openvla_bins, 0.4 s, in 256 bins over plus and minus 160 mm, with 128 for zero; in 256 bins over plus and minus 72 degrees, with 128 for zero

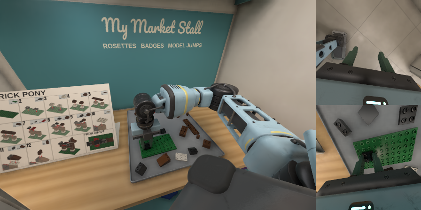R -50 178 477, -1 86 52, 96 -15 26, 25. L -92 1092 175, 23 93 30, -71 37 -60, 60. Base. Head -45 31. Camera 1287, 0 -86 -51

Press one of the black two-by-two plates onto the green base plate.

127 120 124 129 128 129 83 128 128 128 128 128 128 140 128 128 128 128 128
